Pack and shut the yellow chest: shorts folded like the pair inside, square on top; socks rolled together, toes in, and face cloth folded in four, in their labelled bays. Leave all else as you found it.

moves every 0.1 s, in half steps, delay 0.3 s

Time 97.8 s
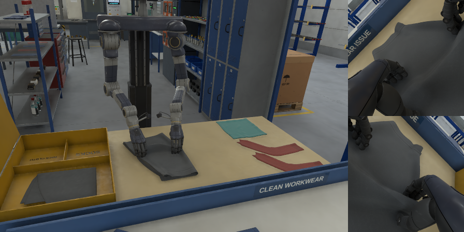C524 R458700557504600500548498412024t517538621i520574626m504580624r488586622l472588609e400637643 L502700570497600498492501600073t515499625i521412625m504410625r488413621l474415610e517636672

Rt498470506i500517502m500514502r500511500l500511500 Lt500491497m500513499r500515500l499512498
Rt498468504i500520501m500517501r500513500l500513499 Lt499505502i500508500m500509501r500515500l499512498
Rt499472501i500519500m499515501 Lt498509503i500504500r500510500l500508499
Rt499478499i500513499m499510500 Lt498507503m500503501r500507500l500506500
Rt500483499i500508500m499507500 L500508506t499505502i500501500r500505500l500505500
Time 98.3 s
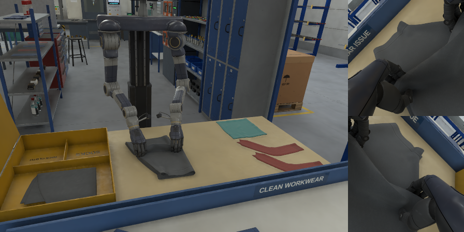C524 R458700556504600500548498412037t516525624i521575625m504578625r488581622l472584610e400637643 L501701570497600498492502600014t518460619i521434624m504429623r488427621l473427609e517636672

Lt499505502i500500501m500502501
Rt500507501i500495501m500499501r500496500l500495500 Lt499506501i500498501m500500501r500500501l500499500
Rt501528500i500484500m500492500 Lt499512502i500491501m499493501r500491501l499490501
R497508503t502544495i500477499m500488500 Lt499519502i500483501m500486501r500482500l499482501
Rt503544491i500478498m500488499r500498500l500499500 Lt500519501i500482500m500485500r500485500l499482500
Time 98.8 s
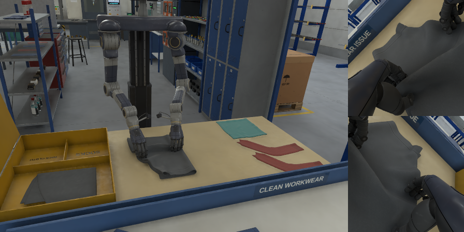C524 R458700556504600500548498412078t515498623i521592625m504590625r488587622l472589609e400637643 L502700569497600498492502600019t516468623i521436625m504432625r488437622l472436609e517636672

R499510502t502529491i500482496m500486498r500490500l500491500 Lt500518500i500485500m500488500r500488499l501488499
Rt500508497i500487497m500487499r500485500l500485500 L500508503t500515500i500490500m500491500
Rt499494503i500494499m500492500r500485500l500486500 Lt500512500i500493500
Rt499490504i500497500m500496501l501491500 Lt500509500
Rt499491504i500500501m500499501r500497500l500498500 Lt500494500i500501500m499500500r500503500l500504500
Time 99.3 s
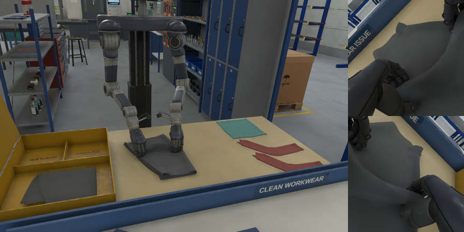C524 R458701556504600500548498412009t517545617i521567624m504572623r488577622l472579609e400637643 L502700570497600498492501600056t515487624i521416625m504416625r487418622l472414610e517636672

Rt499485504i500508502m500506502r500506500l500506501 Lt501476498i500510500m500505500
Rt499479503i500515501m500512501r500511500l500513500 Lt503462494i500518499m500509500
Rt499478502i500516501m500513501r500512500l501512500 Lt504457488i500522497m500512499r500502500
R497510503t499480501i500514500m500511501r500510500l500509499 Lt502474492i499518497m500511499r500507500l500506500
Rt499484500i500510500m500507500l500505500 Lt500494499i500511498m500509499r500511500l500511500
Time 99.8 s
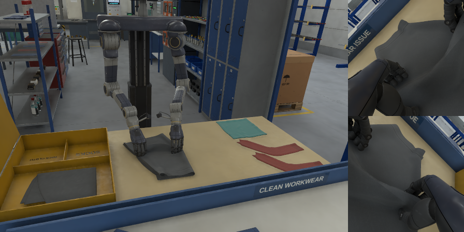C524 R458701556504600500548498412023t516531623i521567625m504571624r488570622l472572610e400637643 L502700570497600499492501600050t515482624i521418625m504416625r487418622l472417610e517636672

R498510506t499487500m500505500 L499506504t498508505i500504500m500506501r500510500l500511500
R496508507t500490500i500504500m499503501l500501500 L498508506t498509505r500508500l500508500
Ri500502500 Lt499509504i500500501r500505500
Rt501506500i500498500r500497500l500497500 Lt499507503r500504500l500503500
R497508503t501518499i500492500m500497500 Lt499506502r500503500l500503500
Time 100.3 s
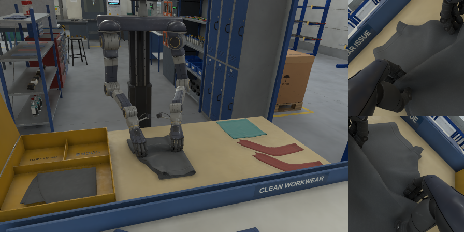C524 R458700556504600500548498412060t515509624i521585625m504584625r487582622l472584610e400637643 L502701569497600498492502600011t517458620i521433624m504429624r487430622l472428610e517636672

Rt502530496i500486499m500493499
Rt502531494i500485499m500491499r500498500l500498500 L499508504t500505501r500502500
R497506503t501517497m500492499r500495500l500495500 Li500499500
Rt500504500i500495500m500496500 Lt500506502i500497501m500500501r500499500l500499500
Rt499490503i500502500m500501501r500499500l500499500 Lt500511502i500493501m499496501r500493500l500493500
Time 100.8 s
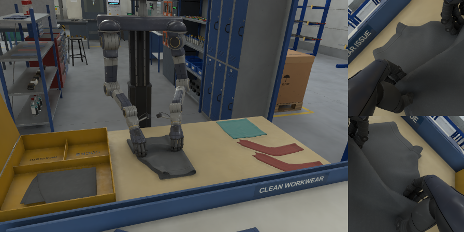C524 R458701557504600500548498412035t516528622i521575625m504580624r488579622l472581609e400637643 L502700570497600498492502600017t516464623i521433625m504430624r487435622l472433610e517636672

Rt499480504i500507501m500504502r500504500l500504500 L499508507t499518502i500489501m499492501r500489500l500487500
Rt499479503i500509501m500505501l500505500 Lt500518501i500489501m500491501r500489500l500487499
Rt499482502i500508501 L499508504t500517500i500490500m500492500r500491500
Rt499486501i500506500m500503501 Lt500514500i500493500m500494500
Rt499489501i500504500m500502501 L500508503t500511500i501494500m500495500
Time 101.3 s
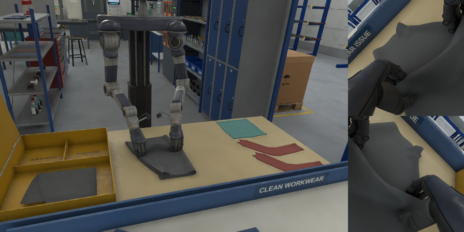C524 R458700557504600500548498412035t516526623i521574625m504576625r488578622l472580610e400637643 L501700570497600498492502600033t515475624i521427625m504426625r487427622l472423610e517636672

R497508503t500492500i500503500m500502501
Rt500506500i500498500m500499500r500495500l500494500 Lt500495500i500502500m500500501r500505500l501505500
Rt501522497i500490499m500495499 Lt501478498i500510499m500505500
Rt503536492i500482497m500491498 Lt503464492i499518497m500509499
R499508504t504539488i499480496m500489498r500498499l500498500 Lt504461487i499521496m500511498r500502500
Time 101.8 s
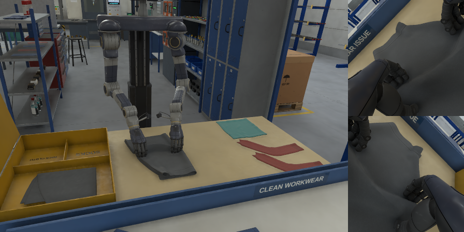C524 R458700556504600500548498412054t515511624i521581625m504579625r488579622l472582610e400637643 L501700570497600498492501600055t515489624i521419625m504419625r487420622l472419609e517636672

Rt502523492i499485497m500490499r500495500l500495500 Lt502475490i500516496m500511498r500505500l500505500
R497506503t500505499i500493499r500492500l500492500 L499506504t500494500i500508499m500507500r500507500l500508500
R496508505t499497502i500496500m500495500r500492500l500492500 Lt499504503i500504500m500504501r500507500l500508500
Rt499494503i500498500m500497500r500494500l500494500 L498506506t498506504i500503500r500506500l500506500
Rt499493503i500499500r500496500 Lt499507503i500503500r500505500l500505500
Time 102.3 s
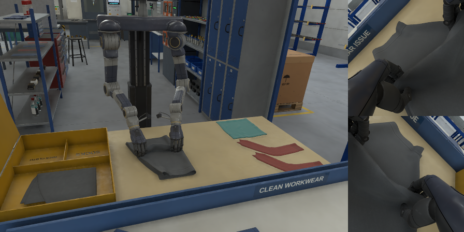C524 R458701556504600500548498412007t517545618i520565623m504569624r488571622l472573610e400637643 L502701569497600498492502600006t518454617i521435623m504431623r488428622l473426609e517636672

Rt499493503i500501501m500498501l500498500 L499508504t499507503i500501501
Rt499494502m500499501 Lt499506502i500500501m500500501l500501500
R498510506t499491502i500504501m500501501r500503500l500504500 Lt499509502i500496501m500498501r500497500l500496501
R498510506t499487502i501507501m500504501r500507500l500508500 Lt499513502i500493501m500496501r500493500l500492500
Rt499487502i501508501m500504501r500508500l501508500 Lt499514502i500492501m500495501r500492500l500492500
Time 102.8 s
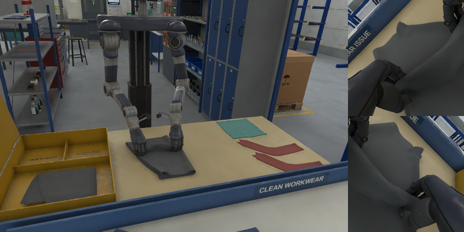C524 R458701556504600499548498412014t516537622i520564624m504567624r487564622l472565610e400637643 L501701569497600498492502600012t516462622i521437625m504433624r487436622l473435609e517636672

Rt500488502i500507501m500504501 L499510504t500513502i501492501
Rt500489502i500506501m500504501 Lt500511501i501493500m500496501
R497510503t500490502i500505501 L499510504t500510501i501494500
R496510505t500490501i500505500 L499508504t500509501i500495500m499498501
R496510505t500501500i500499500m499500500r500494500l500494500 Lt500497500i500501500m499500500r500505500l500505500
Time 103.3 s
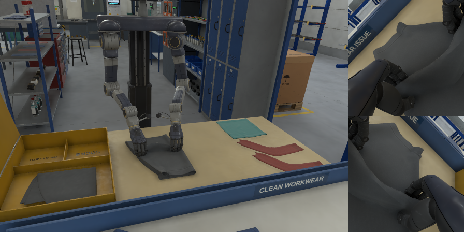C524 R458700557504600500548498412029t515526624i521570625m504571625r487572622l473574610e400637643 L501700570497600498492502600029t515474624i521431625m504429625r487428622l473426609e517636672

Rt501511498i500494499m500497499 Lt502481496i499509499m500504499
Rt502521495i500488498m500495499 Lt503467490i499517497m500508498
R496508505t503529490i500485496m500492498 Lt504465485i499519494m501509497
R497506503t503529487i499483495m500491498r500498500l500499500 Lt503476489i500516495m500509498r500503500l500503500
R497506503t502518493i499488497r500497500l500497500 Lt502487495i500512497r500504500l500504500
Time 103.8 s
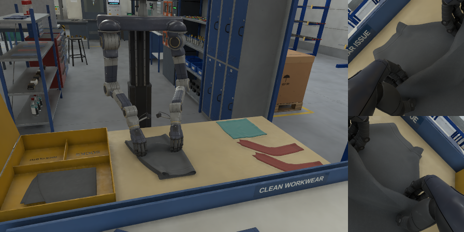C524 R458700557504600500548498412027t515528624i521569625m504571624r487567622l473569610e400637643 L501700570497600498492501600021t516468622i521432625m504430624r487432622l473430609e517636672

Rt501510497i500491498m500496500 L499506504t501492497i500509498m500504500r500504500l500504500
R496508505t500505499i500493499r500497500l500497500 L499508504t500497500i500507499m500503501r500504500l500504500
Rt500501500i500494499r500496499l500497500 Lt499500501i500505499m500502501r500504500
R497510503t499498501i500496499m500498500 Lt499503502i500504500l500502500
Rt499498501i500497499 Lt499502501i500503499m500501500r500502499
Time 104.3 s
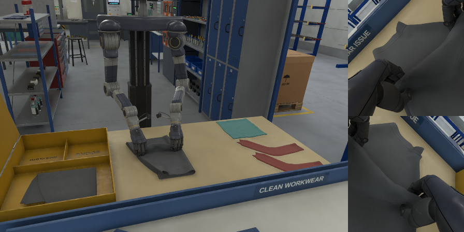C524 R458701557504600500548498412006t517543620i521563624m504566624r487564622l473565610e400637643 L501701570497600498492502600005t517456620i521437624m504436624r487436622l472435609e517636672

Rt499495502i500499500m500499501r500501500l500501500 Lt499505502i500501500m500500501r500499499l500499500
Rt499491503i500499501m500497501r500495500l500494500 Lt499504503i500502501m500503501r500506499l500505500
L499508504r500505500
Ri500497501m500496501r500495500l500494499 Lt499500502i500503501m500504501r500505500l500505500
Rt499496501i500496500m500496500r500495500l500494499 Lt499498501i500505500m500505500r500505500l500505500
Ri500495500m500495500r500494500l500495500 L499510507t499497500i500506500m500505500r500506500l500505500
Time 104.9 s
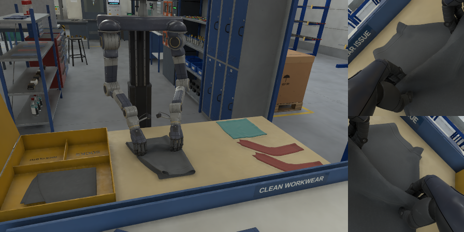C524 R459700556504600499548497412011t516536623i521561625m504563625r487560622l472560610e400637643 L501700569497600498492502600009t516462623i521439625m504438625r487441622l472440609e517636672

Ri500495500m500495500r500494500l500496500 L499510507t499500499i500508499m500501499r500506500l501506500
Ri500495500m500495500r500493499l500496500 Lt500492498i500507498m500503499r501503499l501501500
Ri500494500m500495500r501494499 L500510506t502476491i499514494m500507497
R495512509i500493499m500494499 L500508506t504463482i498521490m501511495
Ri500492498m500494499 Lt505460477i498524488m501512494r500502499
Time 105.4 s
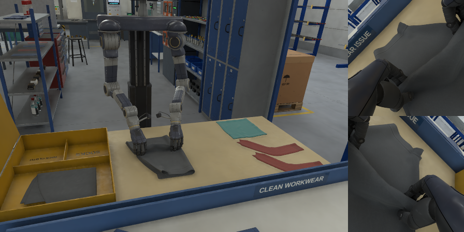C524 R459700556504600499548497412010t516532624i521556626m504559626r487553622l472552609e400637642 L501700569497600498492502600007t515463625i521442627m504441625r487447623l472448609e517636672

Rt500510498m500497499 L499508504i496523489
R495510506t502526491i499486494m501494497
Rt504539483i498478490m501491495
Rt504541479i497476488m501489494 Lt504463478m501511495
hold
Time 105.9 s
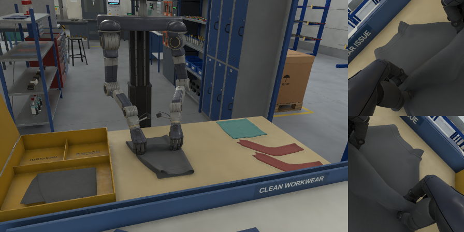C524 R459700556504600500548498412007t516531624i521551626m504554625r488549622l472549609e400637643 L501700570497600498492501600002t517460624i523441626m504442625r487446622l473447609e517636672

Rt504541479i497475487m500488494r500497499
Rr501494497
Ri497474487r501493497
Rt504541479
hold
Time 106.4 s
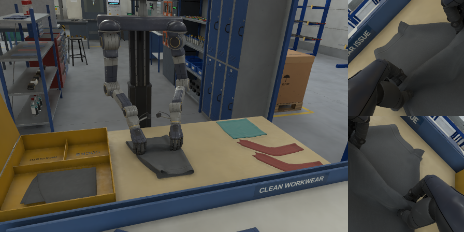C524 R459700557504600500548498412004t516534624i522552626m502553625r487549622l472549609e400637643 L501700570497600498492502600002t516459624i522441626m505442625r487446622l473447609e517636672

hold
hold
Rr502494497
hold
Rr501495497
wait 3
R495498503 L500496503
R495488503 L500484503500498500500
R496478502499500502500i496473486 L502474501
R496468502497500500500m503489495 L500468503498500499500
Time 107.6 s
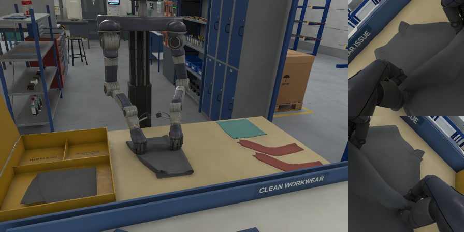C524 R459700557504600500548498413004t517534624i522553626m502553625r487547621l472549609e400637643 L501700570497600499492501600002t516459624i522441626m505442625r487446622l473447609e517636672

R497464503 L499462504
R499460502496500499500 L499460504497500497500
R499458502m502489494 L500460503
R500458503 L502460501497500500500
R500458500498500499500 L500458503497500500500
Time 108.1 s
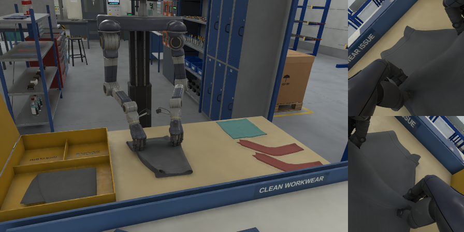C524 R458692557504600498548497413004t517534624i522553626m503552625r487547621l472549609e399637645 L501691570498600497491503600002t516459624i522441626m505442625r487446622l473447609e513636675

R500458500496500499500 L500456503
R499458502 L500456503498500499500e508498499
R500458503 L499458504496500499500
R500458503498502499500 L500460503
R499460502497502500500 L500462503498498499500
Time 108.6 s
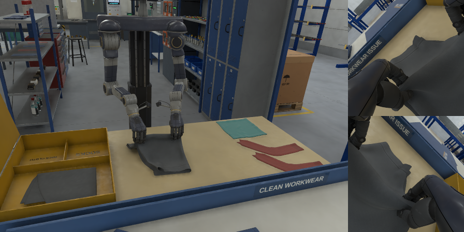C524 R458680557505600496548494413004t517534624i522553626m502552625r487547621l472549609e399637646 L501680570498600495491505600002t516459624i522441626m505442625r487446622l473447609e514636675

R499464502497500500500 L497464503
R499466502 L499466502497500500500
R499470502498500499500 L499470502497500500500
R499476502 L500474503498500499500
R499484502 L499484504
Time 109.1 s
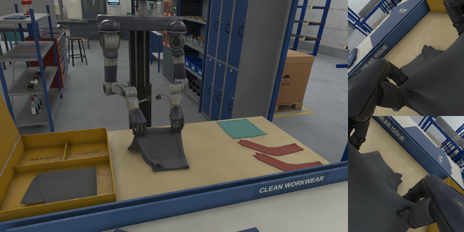C524 R458670557505600494548493413004t517534624i522553626m502552625r487547621l472549609e399637645 L501669570499600492491508599002t516459624i522441626m505442625r487446622l473447609e514636675

hold
L500498503
hold
hold
hold
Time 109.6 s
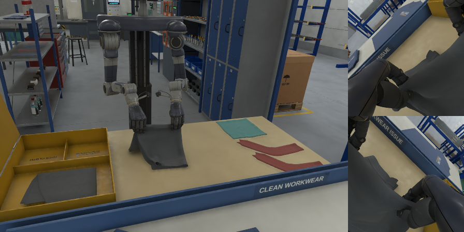C524 R458666557505600494548492413004t517534624i522553626m502552625r487547621l472549609e399637644 L501666570499600492491508599002t516459624i522441626m505442625r487446622l473447609e514636675

R500496503 L500496503
R500484503497500500500 L500484503498500499500
R500468503494500500500 L499470504496500499500
R499460502494500498500 L499462504494500498500
R499456504494500498500 L499456504494500498500
R499452504494500498500 L499452504494500498500
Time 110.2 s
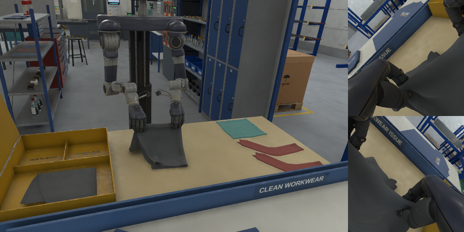C524 R458663557505600492548490413004t517534624i522553626m502552625r487547621l472549609e399637644 L501663570500600490491510599002t516459624i522441626m505442625r487446622l473447609e515636674

R500448503493500499500 L499448504493498499500
R500444503493500499500 L499446504493500499500e530496484
R500442503494500498500 L499442504494500498500e540492479
R500440503494500498500 L499440504494500498500e535490475
R499438504493500499500 L499440504493500499500e534490474
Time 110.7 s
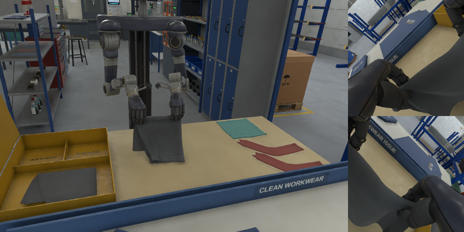C524 R458650557507599486547484413004t517534624i522553626m502552625r487546621l472549609e400637643 L501649570501599484491516598002t516459624i522441626m505442625r487446622l473447609e518636672

R499438504493500499500 L499438504491500498500
R499436504491500498500 L499436504493500496500
R499436504491500498500 L497438503494500498500
R499436502493500496500 L497438503493500499500
R499438502494500498500 L499440504491500498500
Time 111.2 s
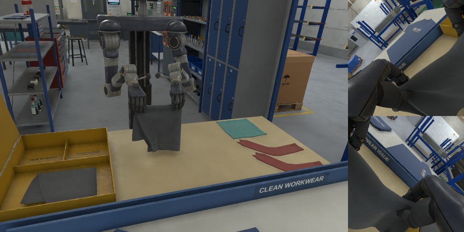C524 R459633557509597479547477415004t518534624i522553626m502552625r487546621l472549609e403637637 L501633570504597478491523597002t516459624i522441626m505442625r487446622l473447609e527633665

R499442504493500499500t503541479 L499442504493500496500
R499444504493500499500 L497444503494500498500e531476458
R499448504494500498500 L497446503493500499500e528474458
R499450504494500498500 L499452504494500498500
R499454504494500498500 L499454504494500498500
